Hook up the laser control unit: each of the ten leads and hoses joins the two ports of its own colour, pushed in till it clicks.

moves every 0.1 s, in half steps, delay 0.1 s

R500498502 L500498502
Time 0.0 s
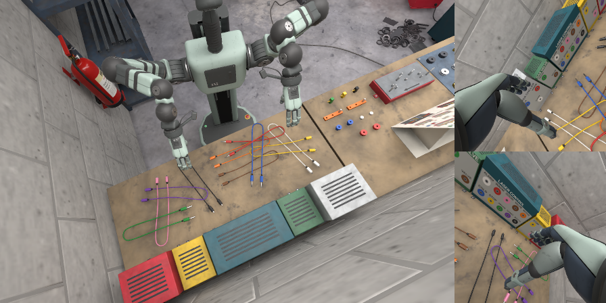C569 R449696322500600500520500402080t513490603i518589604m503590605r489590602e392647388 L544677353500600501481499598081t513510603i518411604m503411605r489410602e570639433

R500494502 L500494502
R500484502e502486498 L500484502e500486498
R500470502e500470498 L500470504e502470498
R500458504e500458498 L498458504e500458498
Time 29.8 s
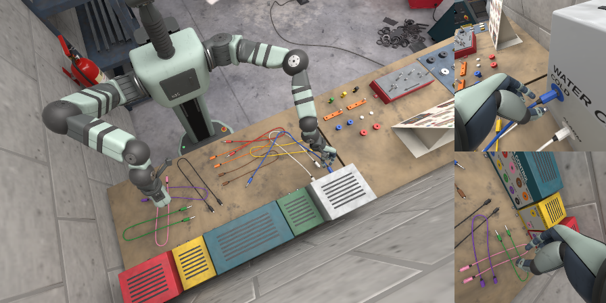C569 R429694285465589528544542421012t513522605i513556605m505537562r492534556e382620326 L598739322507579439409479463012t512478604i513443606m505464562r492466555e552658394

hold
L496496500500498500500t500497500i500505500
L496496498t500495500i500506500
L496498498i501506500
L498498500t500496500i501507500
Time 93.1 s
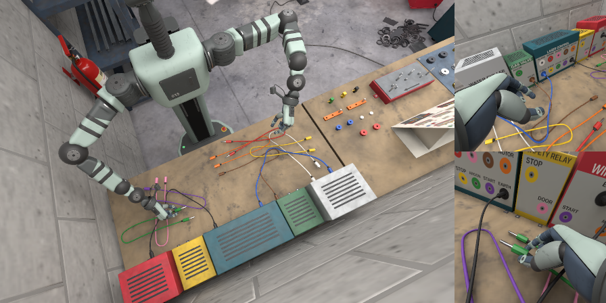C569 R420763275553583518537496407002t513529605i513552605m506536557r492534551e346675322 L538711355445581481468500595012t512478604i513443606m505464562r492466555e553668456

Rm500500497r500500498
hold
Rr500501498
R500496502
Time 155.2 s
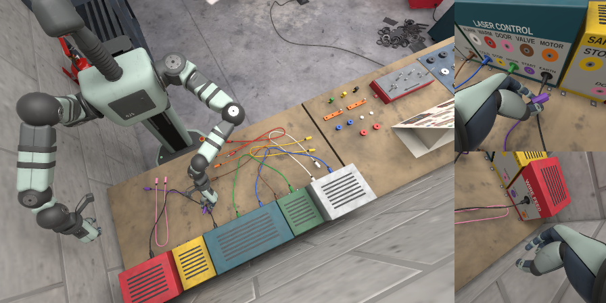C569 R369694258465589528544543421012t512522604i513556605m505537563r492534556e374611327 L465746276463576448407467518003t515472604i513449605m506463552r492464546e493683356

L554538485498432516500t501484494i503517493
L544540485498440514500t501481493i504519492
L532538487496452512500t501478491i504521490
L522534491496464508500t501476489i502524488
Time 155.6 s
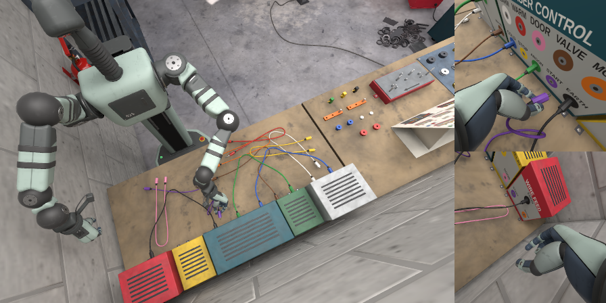C569 R369694258465589528544543421012t512522604i513556605m505537563r492534556e374611327 L477754272483573433413456475003t515471604i519450606m506463552r492464546e486688351

L514524492498478504500t502473487i497525487
L506516496498488502500t503480492i500519492
L502506500t502488496i500512496r500499500
L500500502500498500500t503488496
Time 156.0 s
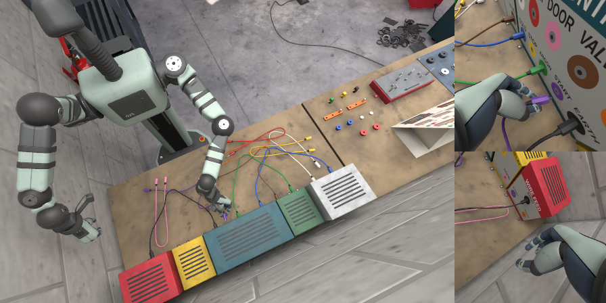C569 R369694258465589528544543421012t512522604i513556605m505537563r492534556e374611327 L480759270491571430420453463003t511471604i513449605m506463552r492464546e483690350

hold
hold
hold
hold
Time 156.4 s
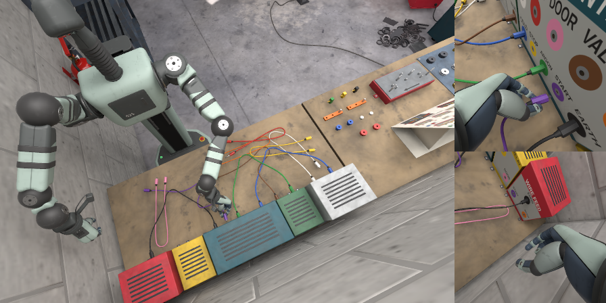C569 R369694258465589528544543421012t512522604i513556605m505537563r492534556e374611327 L480760270491571430420453463003t513471604i513449605m506463552r492463546e483690349

L502496498
L504494494
L506494492t500488496
L506496492
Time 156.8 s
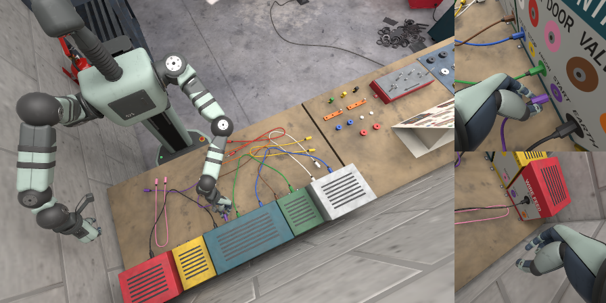C569 R369694258465589528544543421012t512522604i513556605m505537563r492534556e374611327 L481759269491571430420453463003t513471604i513449605m506463552r492463546e483690349

L504498492
L502498494
L502498496
L502498496
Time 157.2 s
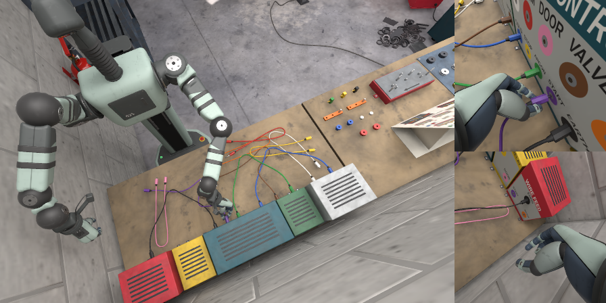C569 R369694258465589528544543421012t512522604i513556605m505537563r492534556e374611327 L482759267491571430420453463003t512471604i513449605m506463552r492463546e482689348

L500498494
L498500492t502485495i503516494
L500498490t502483493i503519492
L502496488t503480492i504522490
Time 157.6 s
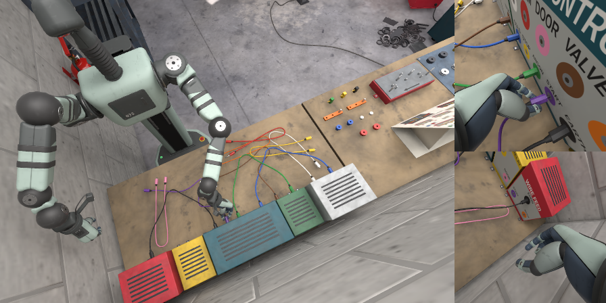C569 R369694258465589528544543421012t512522604i513556605m505537563r492534556e374611327 L482759266491571430420454463003t511471604i513449605m506463552r492463546e480689347

L500496488t504478491i505524489
Lt505476490i505527487
Lt506475489i506528486
hold
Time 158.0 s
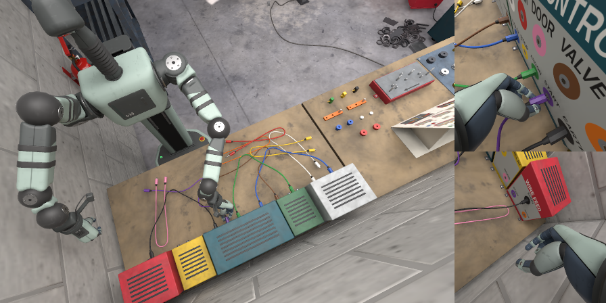C569 R369694258465589528544543421012t512522604i513556605m505537563r492534556e374611326 L482759266491572431420454463002t510470604i513448605m506463552r492463546e480689346

Lt506471485i506531482
L498494488t507468483i508534480
L500492484t507468482i508535479
L500490482
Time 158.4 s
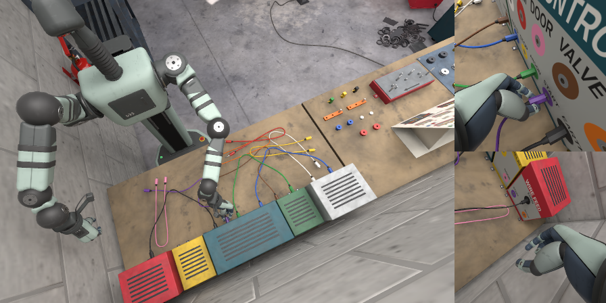C569 R369694258465589528544543421012t512522604i513556605m505537563r492534556e374611326 L482759265491572431420454462000t509467603i513450605m506463552r492463546e479689346

L500490480t508469482
hold
L504486484
hold
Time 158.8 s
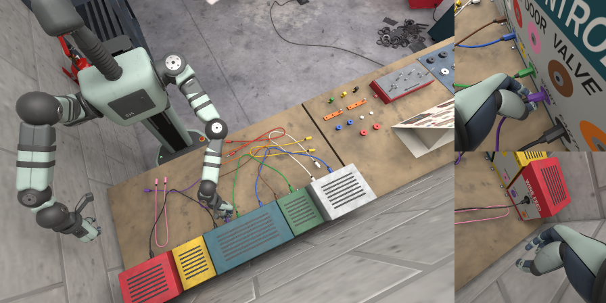C569 R369694258465589528544543421012t512522604i513556605m505537563r492534556e374611326 L482760264490572432420454462000t509463601i514453604m506462551r492463546e478689345

hold
L504486488t508474485i507530481
L504488490496500500500t506482491i504522488m500500503r500501503
L502488494t504500500i501505498m500501505r500502506
L502490498t503513503i499492501m500502509r500503508
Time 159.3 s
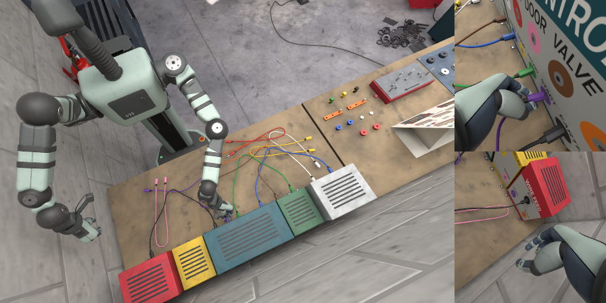C569 R369694258465589528544543421012t512522604i513556605m505537563r492534556e374611326 L482760264490572432420453463000t509464601i514452604m506462552r492464548e478689345

L500490504498500498500t504515503i499491501m499501507r500502507
L500492508t503515502i499492500m499501506r500501507
L500494520500502500500t502507501r499500506
L499492528498504500500t500502500m500500502r500500503
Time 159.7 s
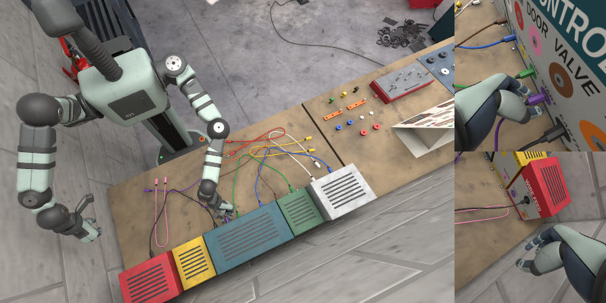C569 R369695257465589529544543421012t512522604i513556605m505537563r492534556e374611326 L482759266490572431419454463013t513479604i512443605m505464560r492467556e481688347

L497492528496504500500t500499500i500501500m500500502r500500499
L495496524498504500500
L494504514
L494510504
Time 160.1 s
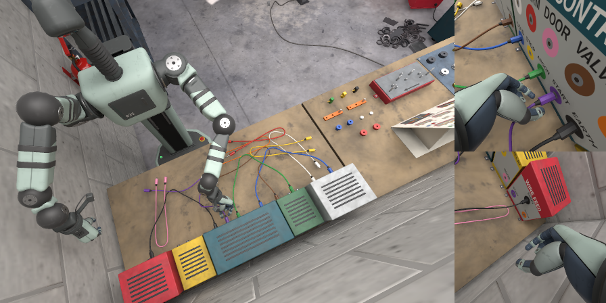C569 R369694258465589528544543421012t512522604i513556605m505537563r492534556e374611327 L481758270488571430418453466012t513478604i513443605m505464562r492467556e485689350

L494508500i500501500
hold
hold
hold
hold
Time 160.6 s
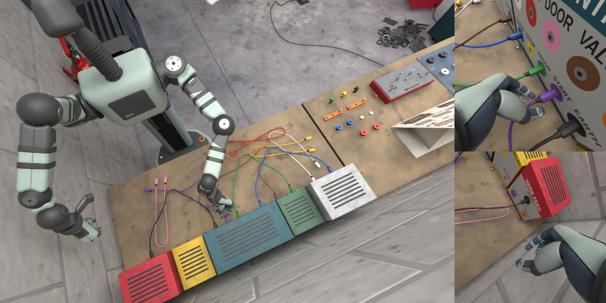C569 R369694258465589528544543421012t512522604i513556605m505537563r492534556e374611327 L481759270488571431418453466012t513478604i513443605m505464562r492467556e485689350

L500490504e500504502
L502486504
L502490504
hold
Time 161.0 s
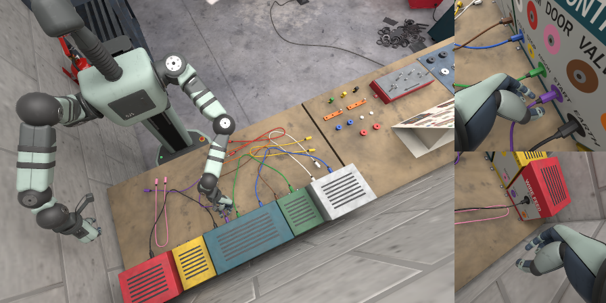C569 R369694258465589528544543421012t512522604i513556605m505537563r492534556e374610327 L481758270488571431418453466012t513478604i513443605m505464562r492467556e485690351

L498496502
hold
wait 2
L498498502498498502500t499497500i500503500
L500496502t499496500i500504500
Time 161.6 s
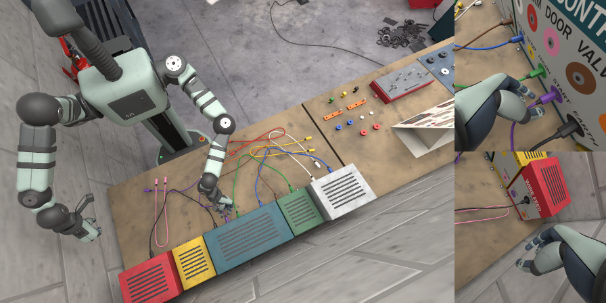C569 R369694258465589528544543421012t512522604i513556605m505537563r492534556e374610327 L481758270488571430418453466012t513478604i513443605m505464562r492467556e485690351

L500498502t499496500i500505500
L500498500t500496500i500505500
Lt500496500i500505500
L500498500t500496500i500505500
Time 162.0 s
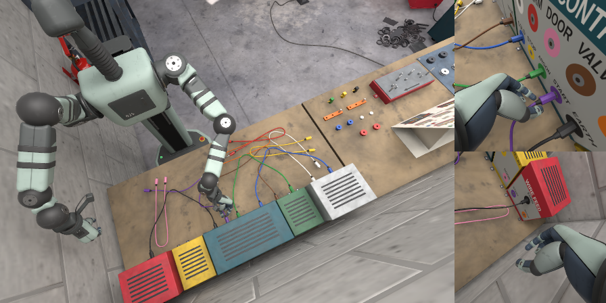C569 R369694258465589528544543421012t512522604i513556605m505537563r492534556e374610327 L481757270488570430419452466005t512473604i513449605m505464562r492467556e485689351

Lt500496500i501505500
L498498500t500496500i501505500
L498502496t500499500i500503500
L498504492t501492497i501509496m500500499r500499499
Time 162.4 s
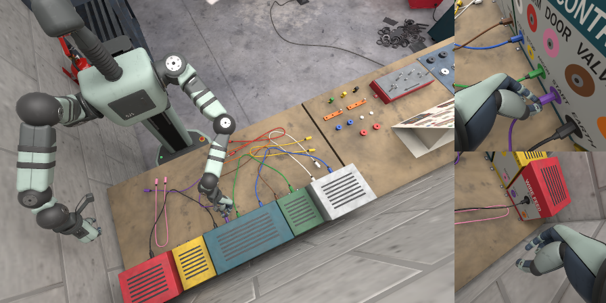C569 R369694258465589528544543421012t512522604i513556605m505537563r492534556e374610327 L481758270488570430419452466000t512470605i514453606m505464562r492467556e485689350

L498502490t502483493i503517492m500500497r500500498
L498500486t503476490i504523488r500500497
L500496482i504523489m500500497
L501492476m500500497r500500498
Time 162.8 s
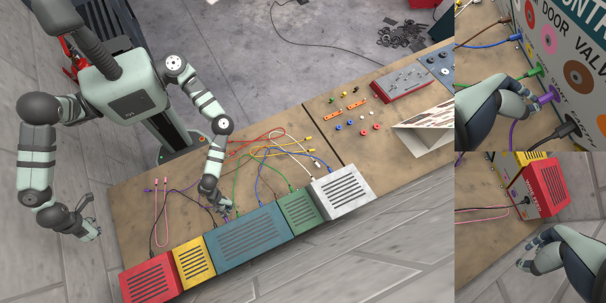C569 R369694258465589528544543421012t512522604i513556605m505537563r492534556e374611326 L481759269488571431419453465000t512469604i515454605m505464559r492466553e483690349

L503492474i504523489r500500498
L501494476m500500497r500500498
hold
L497494478496500500500m500500498r500500498
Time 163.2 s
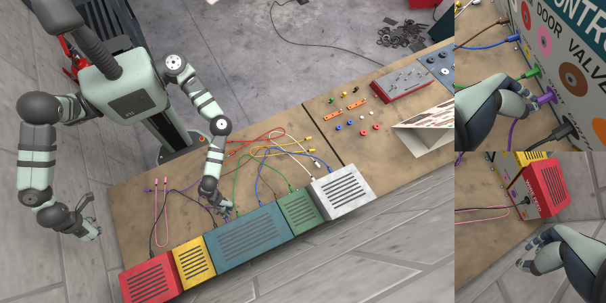C569 R369694258465589528544542421012t512522604i513556605m505537563r492534556e374611326 L482758268489572431419453465000t511467604i513452606m505463556r492466551e482689348

Li505525488m500500498r500500498
hold
Lr500499498
Lt503487495i503517493m500500501r500500501
L498496482496500500500t502501499i501503498m500500504r500500504
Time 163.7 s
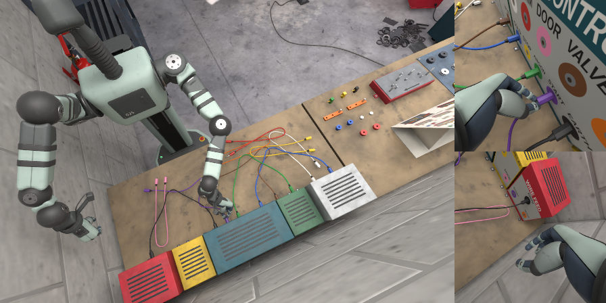C569 R370694258465589528544543421012t512522604i513556605m505537563r492534556e374611326 L482758268489572431419453464000t511467604i513452606m505463554r492466548e481689348

L498496486t502510501i500493499m500502505r500501505
L498496492t502512501i500492499m500500506r500500505
L498496498498500500500t502512501i500492499r500500504
L498498508t501506500m500499503
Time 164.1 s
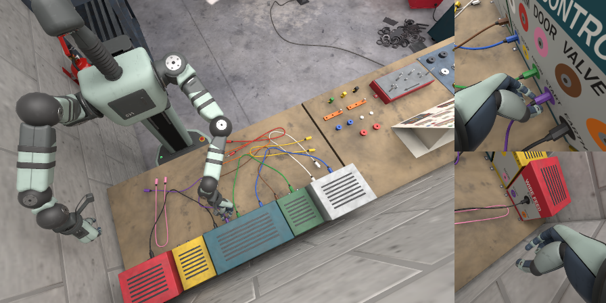C569 R369695257465589529544543421012t512522604i513556605m505537563r492534556e374611326 L482758266489571431419453465011t513477604i513443605m505464561r492467554e482689348

L500490518t500501500
L501478526500502498500i499501501
L501462532502512496500
L497450536504524494500
